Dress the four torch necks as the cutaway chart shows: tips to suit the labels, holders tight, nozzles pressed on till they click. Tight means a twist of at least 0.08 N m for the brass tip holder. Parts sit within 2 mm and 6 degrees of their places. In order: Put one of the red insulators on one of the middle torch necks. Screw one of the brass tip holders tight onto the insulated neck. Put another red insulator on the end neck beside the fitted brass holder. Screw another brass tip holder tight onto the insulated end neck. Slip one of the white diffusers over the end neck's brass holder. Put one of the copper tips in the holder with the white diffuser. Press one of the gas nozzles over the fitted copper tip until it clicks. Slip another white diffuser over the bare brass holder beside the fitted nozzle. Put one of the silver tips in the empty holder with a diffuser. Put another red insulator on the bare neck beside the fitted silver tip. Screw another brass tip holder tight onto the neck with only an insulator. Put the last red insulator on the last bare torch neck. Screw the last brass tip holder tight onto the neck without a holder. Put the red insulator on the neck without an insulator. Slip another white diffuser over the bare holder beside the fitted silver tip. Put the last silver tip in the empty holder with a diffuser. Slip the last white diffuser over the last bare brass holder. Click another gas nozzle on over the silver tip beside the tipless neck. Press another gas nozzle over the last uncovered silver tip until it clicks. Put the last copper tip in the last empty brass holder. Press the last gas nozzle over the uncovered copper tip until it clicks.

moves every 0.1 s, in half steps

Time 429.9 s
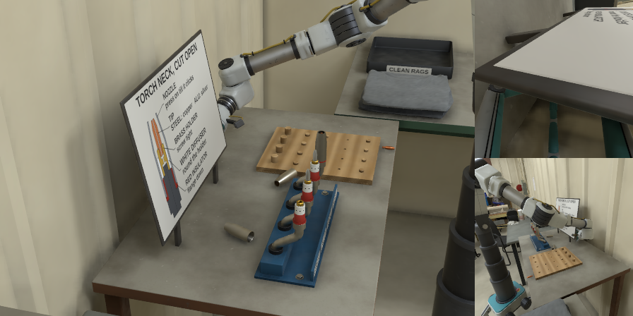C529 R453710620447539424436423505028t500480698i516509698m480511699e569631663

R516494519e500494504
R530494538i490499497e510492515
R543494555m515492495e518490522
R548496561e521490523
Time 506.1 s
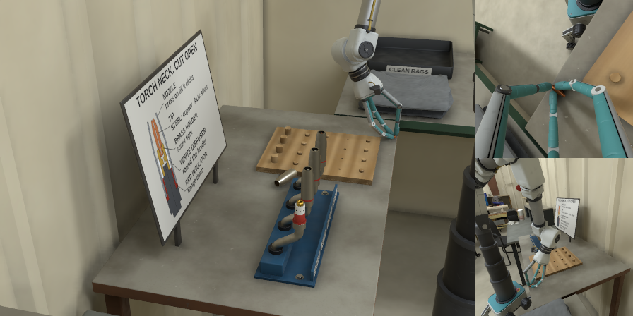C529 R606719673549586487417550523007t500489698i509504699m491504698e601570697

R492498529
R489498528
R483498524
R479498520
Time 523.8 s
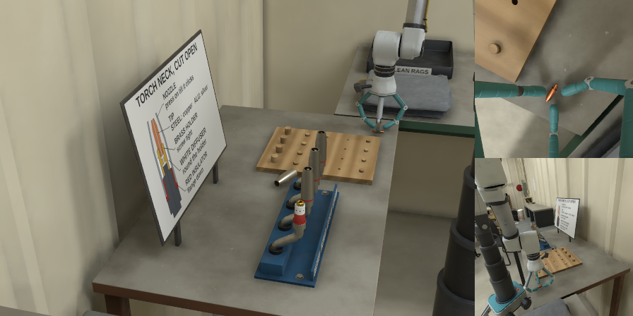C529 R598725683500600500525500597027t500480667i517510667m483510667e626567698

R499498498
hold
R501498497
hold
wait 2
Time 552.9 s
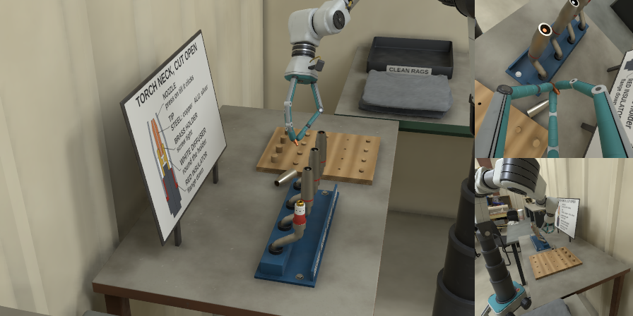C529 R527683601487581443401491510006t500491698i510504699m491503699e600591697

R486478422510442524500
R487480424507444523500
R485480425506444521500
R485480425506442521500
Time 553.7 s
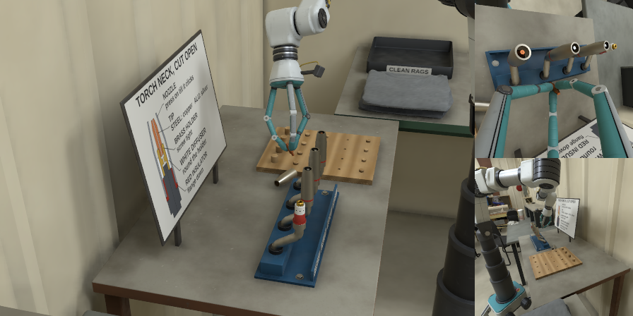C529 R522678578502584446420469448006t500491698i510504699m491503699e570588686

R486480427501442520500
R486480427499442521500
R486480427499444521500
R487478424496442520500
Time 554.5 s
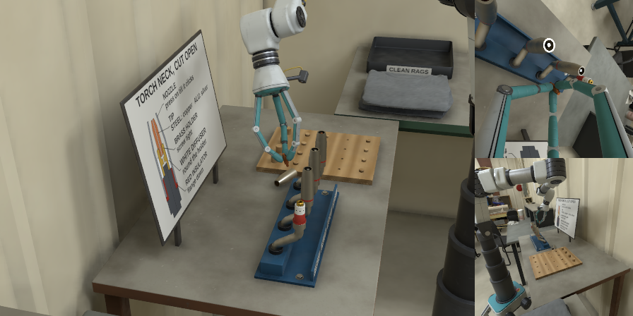C529 R517672554518585451478455413006t500491698i510504699m491503699e546584666

R492484421491440518500
R495484402487426522500m507499498
R502484378482408527500e425510386
R512490369478400527500e427518373
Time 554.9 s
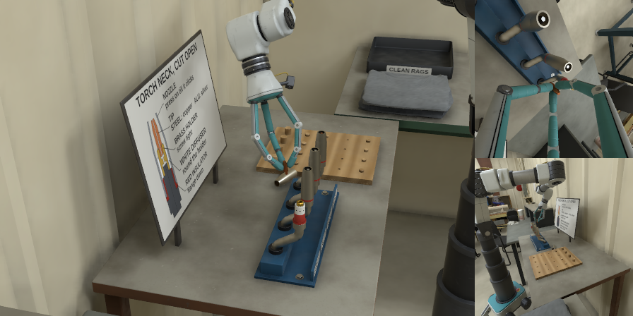C529 R516670540527585455517450415006t500491698i510504699m491503699e535584652

R522496370477404525500
R529506394480428519500
R531508424486454512500
R525508456
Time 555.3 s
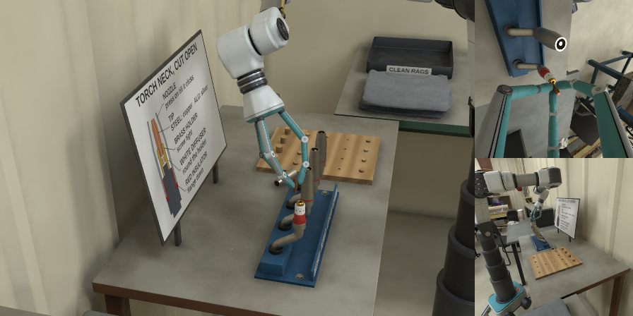C529 R520670522536584460556446437006t500491698i510504699m491503699e527588634

hold
hold
hold
hold
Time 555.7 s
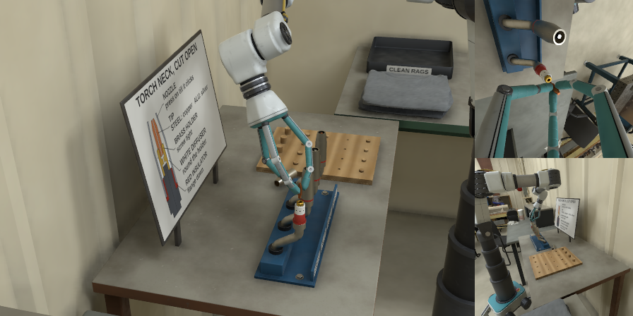C529 R522671520537584460559445440006t500491698i510504699m491503699e526589633

hold
hold
hold
R504500498
R506500499
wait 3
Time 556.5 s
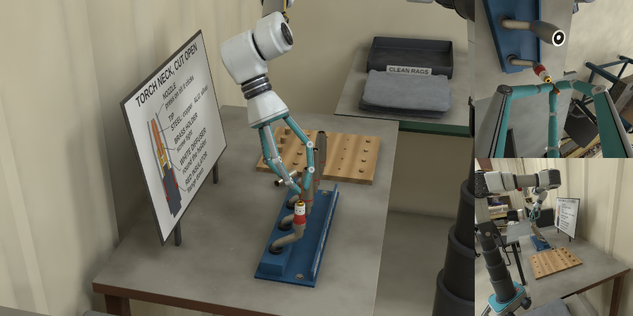C529 R522671520537584460559445440006t500491698i510504699m491503699e526589633

hold
R500500500
R499504503
R499506503
hold
R502502499
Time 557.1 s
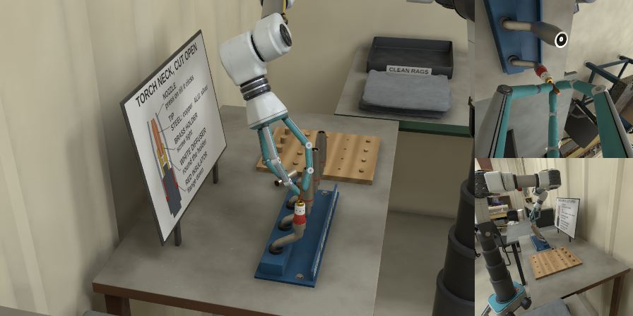C529 R522672520537584460559445440006t500491698i510504699m491503699e526589633

hold
hold
R504500498
R504502498
R504504496
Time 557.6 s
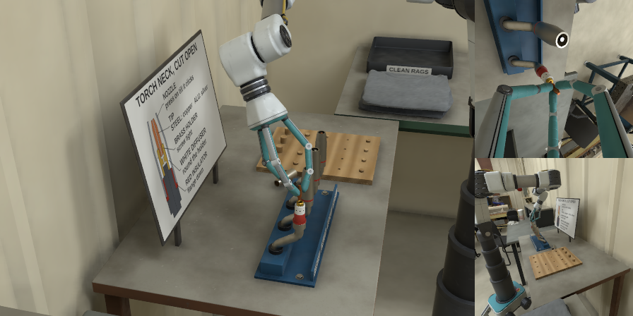C529 R522673520537584460559445440006t500491698i510504699m491503699e526590633

hold
R504502494
R504502494
hold
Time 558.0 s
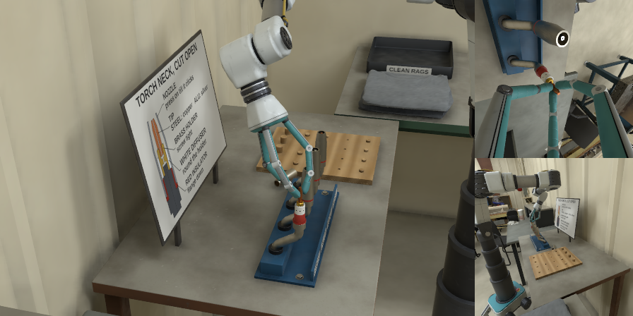C529 R522673520537584460559445440006t500491698i510504699m491503699e526590632

R503502496
hold
hold
R504502498
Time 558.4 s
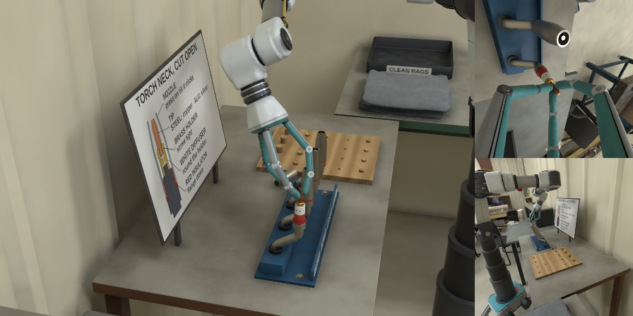C529 R522674520537584460559445440006t500491698i510504699m491503699e526590632

R504502498
R504504498
R502504499
R502506499
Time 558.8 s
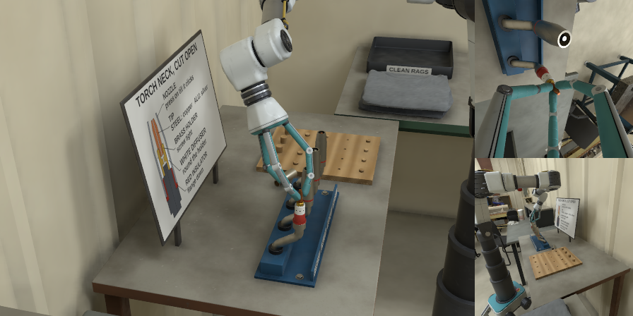C529 R522675520537584460559445440006t500491698i510504699m492503699e526591632

hold
R502504499
R504504498
hold
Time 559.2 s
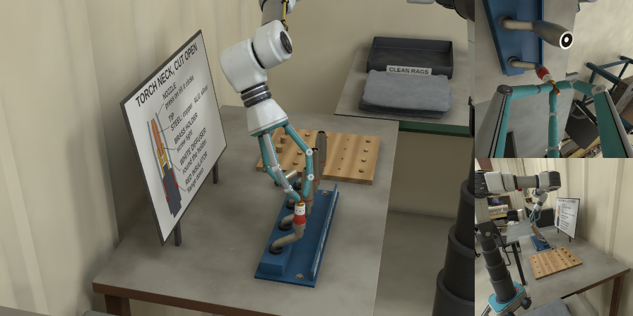C529 R522676520537584460559445440006t500492698i510504699m492503699e526591632

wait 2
Ri496499499m503499499
Ri500499500m500499500
Rt500499500i501500500m499501500
Rt500498500i501501500m499501500
R503500496t500497500i502502500m498502500
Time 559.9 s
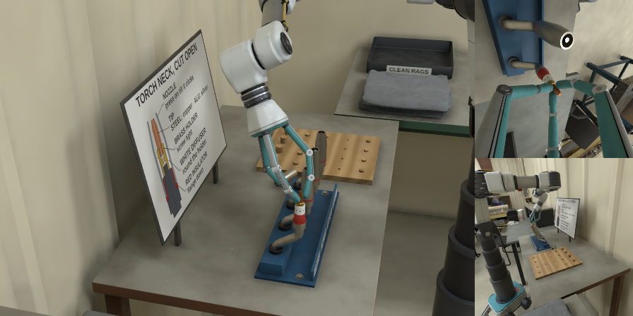C529 R522676520537584460559445440009t500491697i512504699m490504699e526592632

Rt500496501i502502500m498502500
Rt500492501i505504500m493505500
R502498499t500491501i505504500m494505500
Rt500494501m495504500
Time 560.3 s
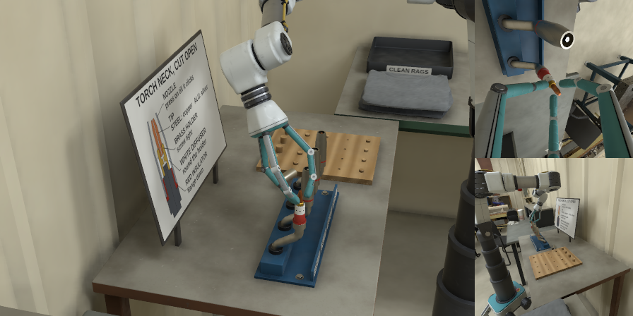C529 R522676519537584460559445440025t500481699i517509699m483509699e526592632

Ri501502500
R502496499
R504492498
R501476502t500499500
R495454507
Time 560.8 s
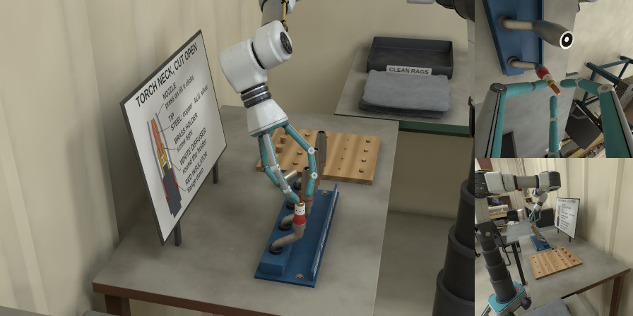C529 R522675520537584460559445440027t500480699i517510699m482510699e526591632

R489440514503500501500e504470513
R487436522e506466517
R487450536504498504500t500494500i506504500m495504500e509466527
R486470556508498507500t500489500i510506500m490506500
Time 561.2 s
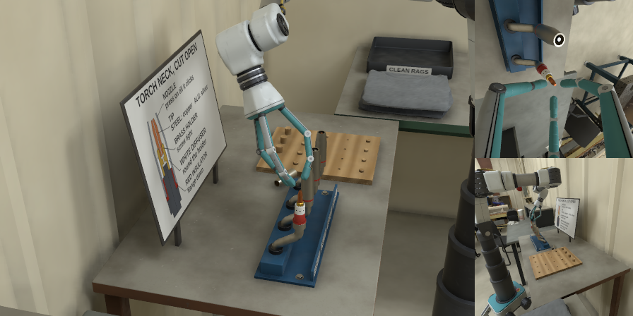C529 R520666523537584461559446440031t500478699i519511699m481511699e527586635

R483492582510498511500
R479506605513498513500
R480520620514498515500e535492574
R484530629517498516500e542492580
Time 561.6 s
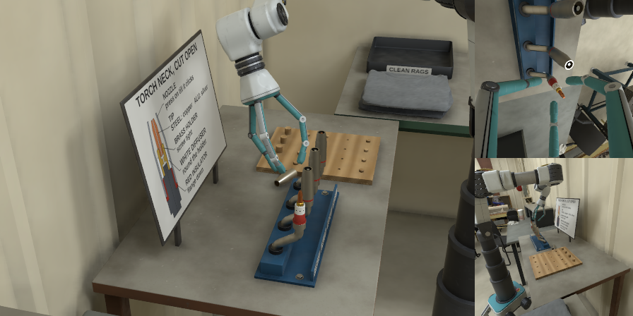C529 R516666535532588465562453438050t500468699i527516699m472516699e531584644

R491540630517498516500e543498577
R499550628518498518500e548504579
R508558623518498518500
R516566622520498517500
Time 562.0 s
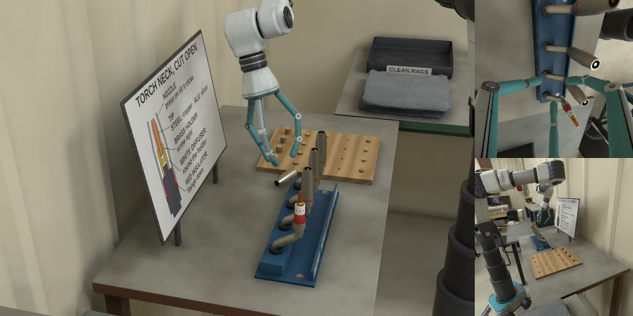C529 R514675559523594474567466434051t500468699i527516699m472516699e538584657

R522570619520498517500
R525574617520498517500
R526574614518498518500
R526576614518498518500e560522562
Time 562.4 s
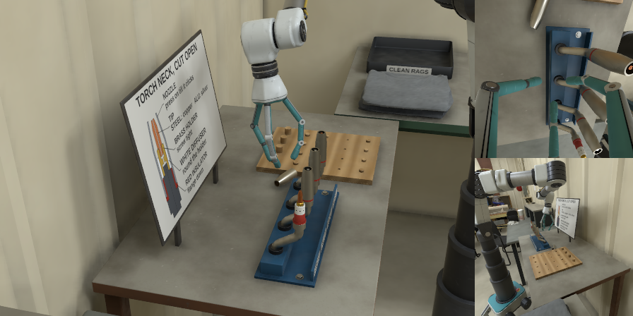C529 R517687579515598484570478432051t500468699i527516699m472516699e547588668

R526576614518498518500
R528576614518498518500
R530576608517496516500
R530572601517498516500
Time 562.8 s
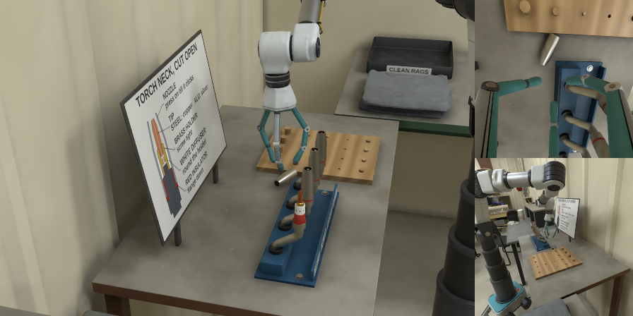C529 R520699598506600493572491432051t500468699i527516699m472516699e557592676

R527564585515498513500
R525554563
R521540543
hold
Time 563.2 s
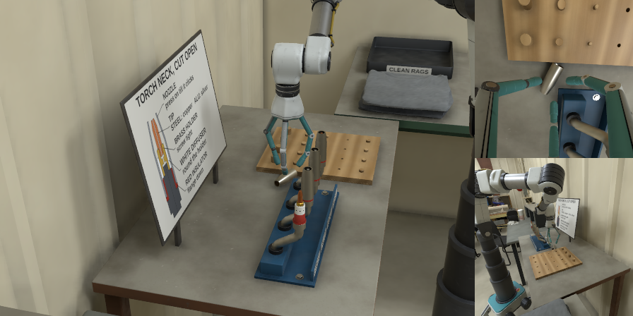C529 R523709610501600500573499432051t500468699i527516699m472516699e563595681

hold
hold
hold
hold
R504508498501498502500
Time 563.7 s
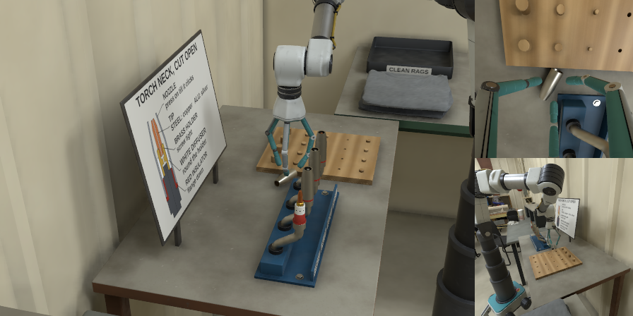C529 R524710611500600500573500432051t500468699i527516699m472516699e564596682

R504518498501494502500
R504528498501492502500
R504528498
R504520498500496500500
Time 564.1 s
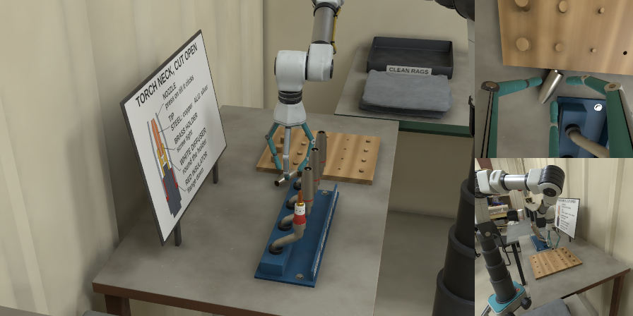C529 R524714611500600500576500434051t500468699i527516699m472516699e563597681

hold
R502504499498498501500
R502500499
hold
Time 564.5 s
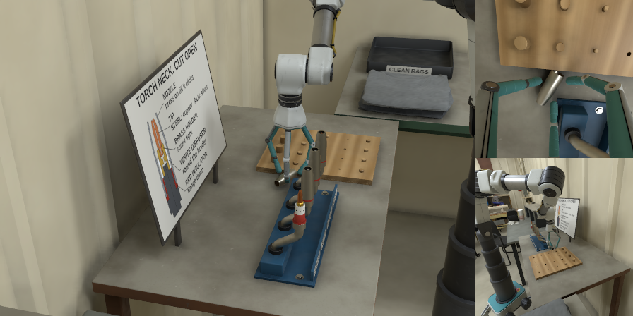C529 R524716611500600500576500435051t500468699i527516699m472516699e563597681

hold
hold
R502502499
R502506499
R502510499
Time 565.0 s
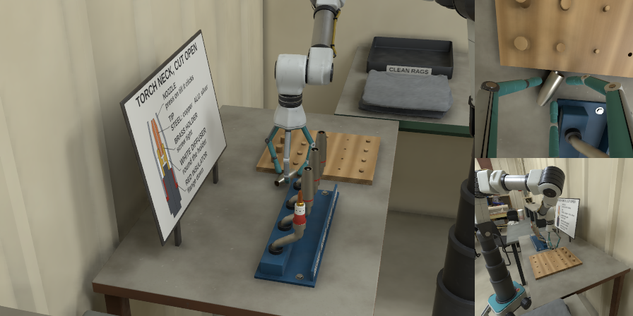C529 R524716611500600500576500435051t500468699i527516699m472516699e563598681

R501510497
R503510496
R504508498
R504506498
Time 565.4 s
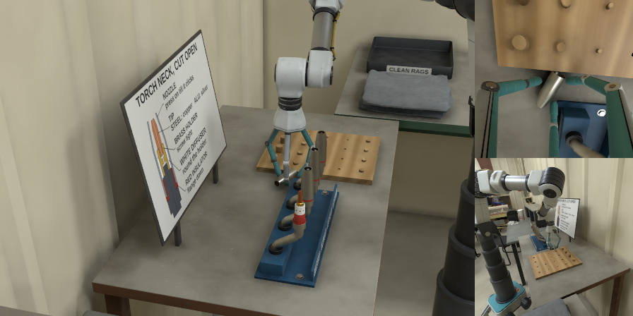C529 R524718611500600500576500435051t500468699i527516699m472516699e562598680

R502504499
R502502499
hold
hold
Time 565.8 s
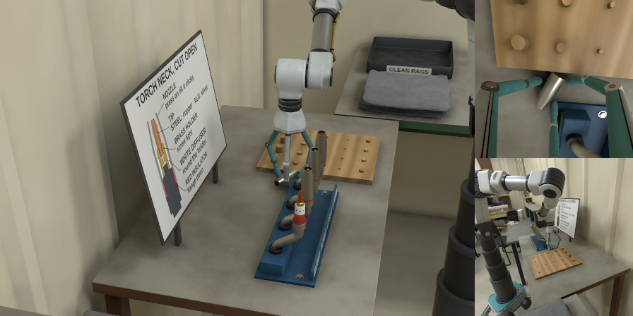C529 R524719611500600500576500435051t500468699i527516699m472516699e562599680

hold
Rt500504500i496498500m504498500
hold
Rt500504500i496498500m504498500
Rt500504500i496498500m504498500
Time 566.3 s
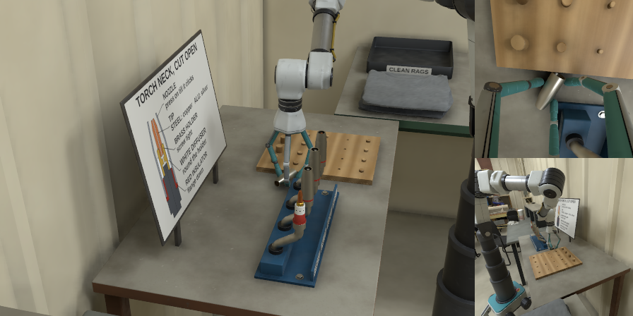C529 R524719611500600500576500435041t500473699i523514699m477514699e562599680

Rt500504500i496498500m504498500
Rt500504500i496497500m504498500
Rt500499500i496497500m504498500
Ri496497500m499500500
Rt500501500i499499500m500499500
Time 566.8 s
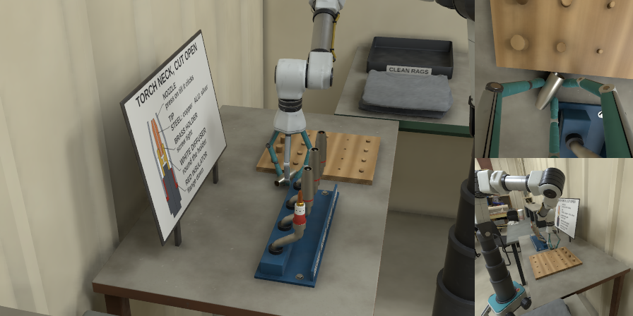C529 R524719611500600500576500435035t500474699i519512700m480512699e562599680

Rt500506499i495496498m506496498
Rt500509498i492495497m509494497
hold
R504494498t500508498i494494498m505495498
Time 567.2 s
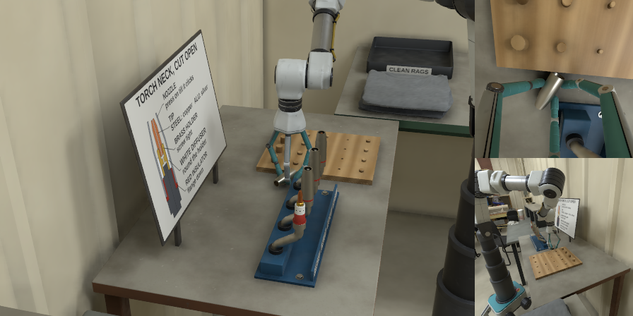C529 R524719611500600500576500435030t500475699i515511699m484511698e562599680

R504486498i496494498m503495499
R503478496
R501474497
R501472497i498493499
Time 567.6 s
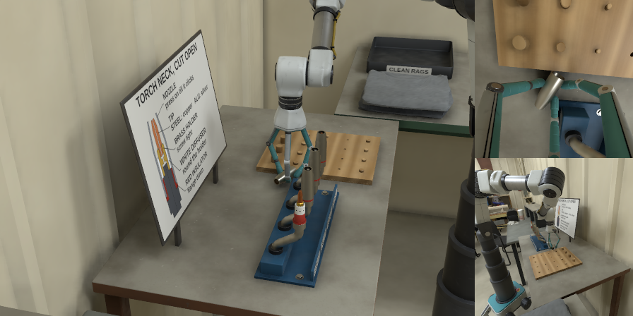C529 R524717611500600500576500435029t500475699i515511698m483511698e563598680

R502472499
R502470499
R504470498
R504474498
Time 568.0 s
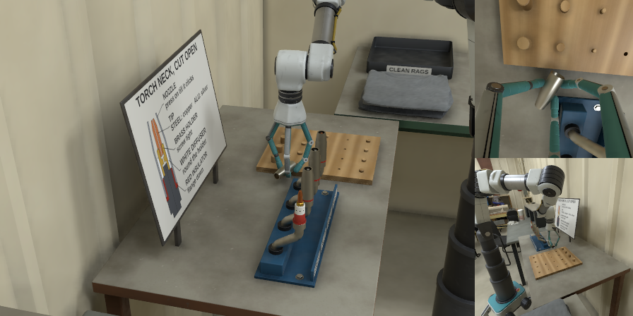C529 R524713611499600500576500435030t500475699i516511699m484511698e564597682

R504484498m502494499
R504492498502500499500
hold
R501496497
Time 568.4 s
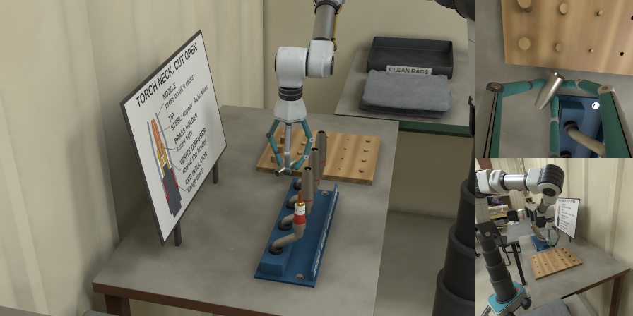C529 R524711611500600500576500435030t500475699i516511699m484511699e564596682

hold
R502496499
hold
R501496497501504502500
R490488485501528502500i498493499m501494499e491494496
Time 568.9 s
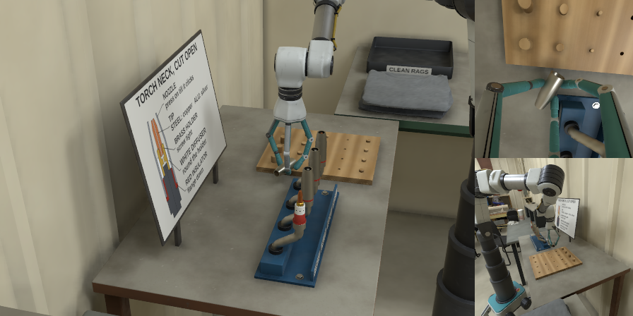C529 R524711611500600500575500434030t500475699i516511699m483511699e564596682

R480480470500556500500e477494485
R467476456500588500500e462494474
R461478448500610500500e457500468
R457484445500622500500e455506464
